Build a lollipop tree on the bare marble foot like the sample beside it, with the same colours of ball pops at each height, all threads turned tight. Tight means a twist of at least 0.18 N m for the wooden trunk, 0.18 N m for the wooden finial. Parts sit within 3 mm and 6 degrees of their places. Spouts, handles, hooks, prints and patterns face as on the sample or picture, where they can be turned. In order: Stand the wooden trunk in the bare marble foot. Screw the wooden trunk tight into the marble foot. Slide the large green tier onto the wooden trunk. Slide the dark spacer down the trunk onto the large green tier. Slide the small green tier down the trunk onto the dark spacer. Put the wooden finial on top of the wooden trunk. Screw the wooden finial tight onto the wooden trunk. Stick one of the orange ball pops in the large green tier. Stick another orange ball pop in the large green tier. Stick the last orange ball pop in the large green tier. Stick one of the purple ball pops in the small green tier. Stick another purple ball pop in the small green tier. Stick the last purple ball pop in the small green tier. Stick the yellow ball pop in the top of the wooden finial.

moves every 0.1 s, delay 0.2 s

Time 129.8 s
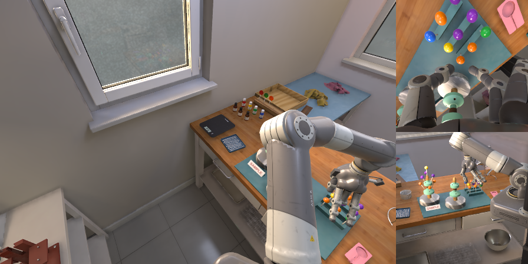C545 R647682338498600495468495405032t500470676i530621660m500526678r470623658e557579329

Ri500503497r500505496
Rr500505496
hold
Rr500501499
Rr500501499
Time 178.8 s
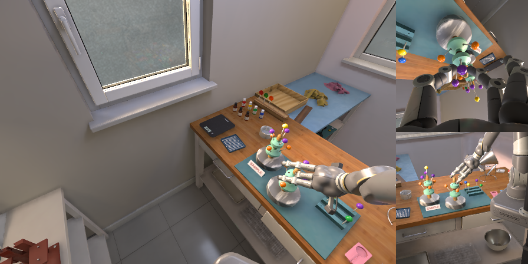C545 R609657343493583555407474527020t500478676i530599674m500521678r470599674e571527253

Rt500502499i500501500m500497499r500501500
R500501500500499500500t500501500i500499501m500499500r500499501
Rt500499500m500501500
Rt500497500m500503500
R500498500t500496500m500504500
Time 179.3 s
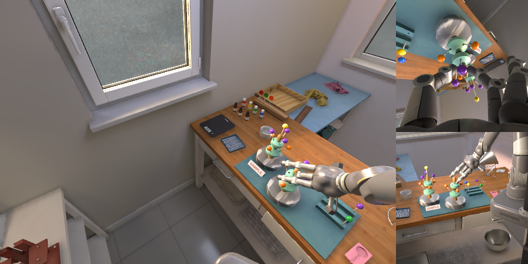C545 R609657342493583555407474526021t500477676i530603672m500521678r470603672e571527253

R500493498497501500500t500494500i500505497m500505500r500505497
R501487495494501500500i500513491r500513491
R503483494493502501500i500515490r500515490
R510484494492506502500t500499500i500516489m500501500r500515489
R521488495491512503500i500511492m500499500r500511491
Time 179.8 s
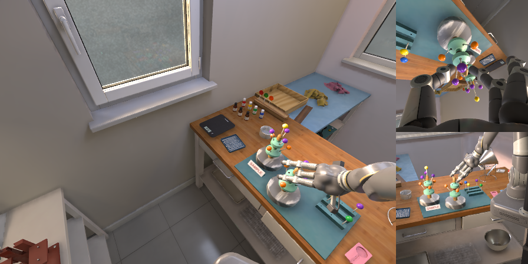C545 R609654341493585551407475528031t500472676i530606671m500526678r470606671e567526252

R532495496491519505500i500507494m500499500r500508494
R542502496491525506500i500503497
R547508495491529506500i500502498
R549515494492531506500
R549520494493530505500
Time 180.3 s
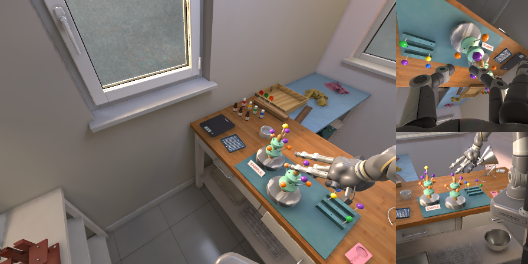C545 R623650338498592538421475556032t500471676i530623659m500527678r470624657e569527254

R549524494493528503500
R548526495494526501500r500500499
R547527495494523499500
R546528495494521498500r500501499
R545529496494519497500
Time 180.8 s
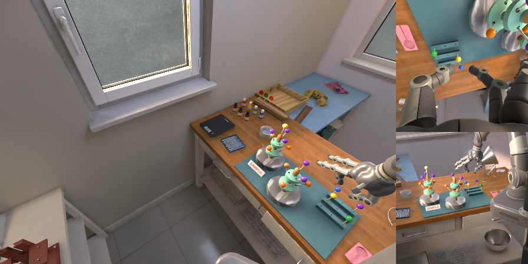C545 R650661334507597523465480592032t500471676i530624657m500526678r470624658e586535266

R542528497494516496500
R537524498495513495500
R530521498496510496500
R521519498498507497500
R513517499499504498500
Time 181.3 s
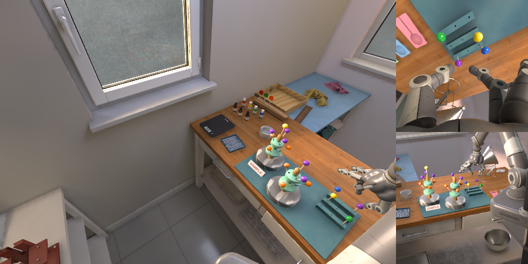C545 R674676331517598508497493600032t500471676i530624657m500526678r470625656e598548281

R505512500500502498500
R500508500
hold
hold
hold
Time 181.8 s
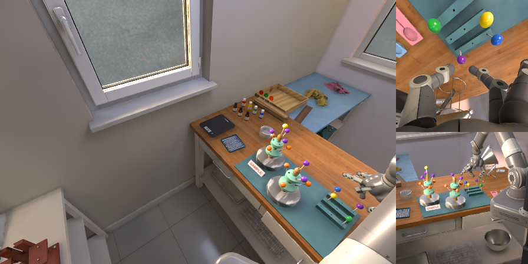C545 R681684331520598504505495600032t500471676i530624657m500526678r470625657e602554287

R500500500
hold
hold
R500505500
R499510501
R499515501
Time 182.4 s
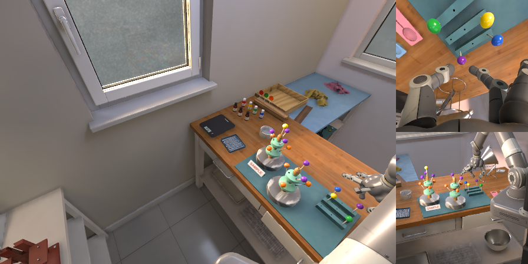C545 R681685331520598504505495600032t500471676i530624657m500526678r470625657e602554287

R500517501t500504500m500496500
R500515500t500505500m500495500
R500509500m500495500
Rt500505500m500495500
Rt500505500m500495500
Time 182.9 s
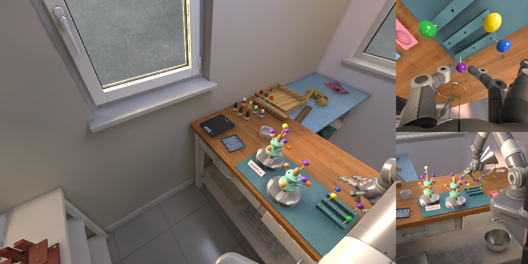C545 R681692331520598504505495600025t500474676i530624657m500523678r470625657e605558289

Rt500499500m500499500
Rt500504498i500498502m500493497r500498502
Rt500509497i500493506m500485494r500493506
Rt500514495m500480492
R500496500i500492506r500492506
R500491500t500513495i500492506m500481492r500492506
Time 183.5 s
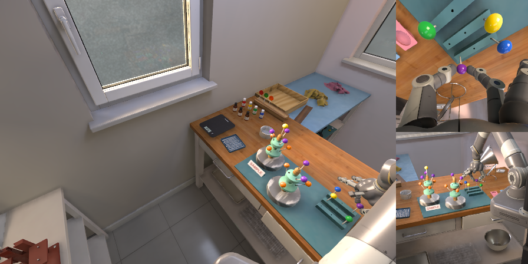C545 R681693331520598504505495600020t500476676i530623659m500519678r470623658e605559289

R500483500i500492506r500492506
R500478500i500492505r500492505
R500481500i500492505r500492505
R500488500i500492505r500492505
R500494500i500492505r500492505
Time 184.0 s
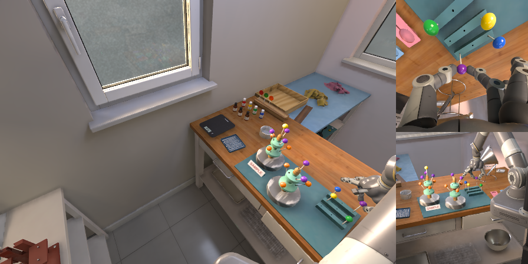C545 R681686331520598504505495600018t500477675i530611668m500519677r470611668e603555288

Ri500492504r500492505
hold
hold
R496497502499500500500i500496502r500498501
R489493503
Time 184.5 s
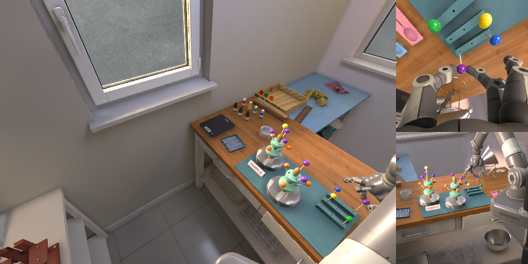C545 R681683331520598504505495600018t500477675i530599675m500519677r470600674e602554287

R479486507499500499500
R471479510499500498500
R463474513499500497500
R457471514499500497500
R455469515498499497500
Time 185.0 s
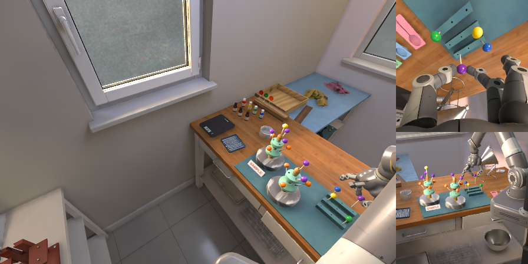C545 R672677334522598503505496600018t500477675i530595676m500519677r470598675e594548287

R456469515498499497500
R456469517498499497500
R456469517497498497500
R456469517497497497500
R457470517497497497500
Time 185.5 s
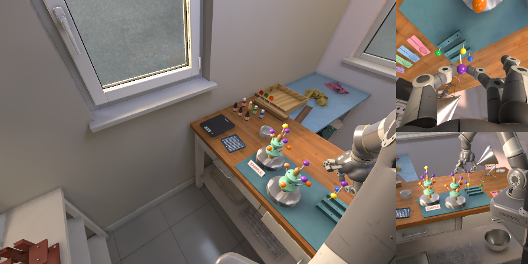C545 R649660342528596501503498600018t500477675i530595677m500519677r470598675e573537284

R457470517496496496500
R456469518496496496500
R456470519496496496500
R456472519496495496500
R456479519495494496500
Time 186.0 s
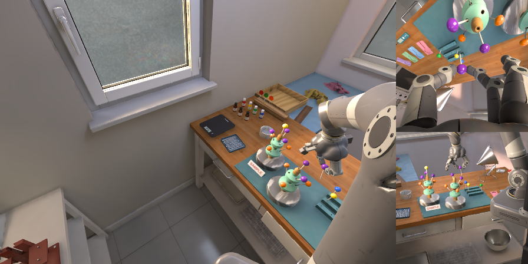C545 R624643352535594498496503600018t500477675i530595677m500519677r470598675e558531277

R458486519494493496500
R463497516494493496500
R470508514495493496500
R478520510495493497500
R485528508496494498500
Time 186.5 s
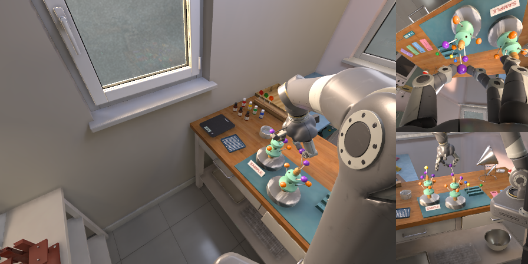C545 R601633362543590495485513598018t500477675i530595677m500519677r470598675e551530277

R493529504497496499500
R499525500498497499500
R502517498
R503510498
hold
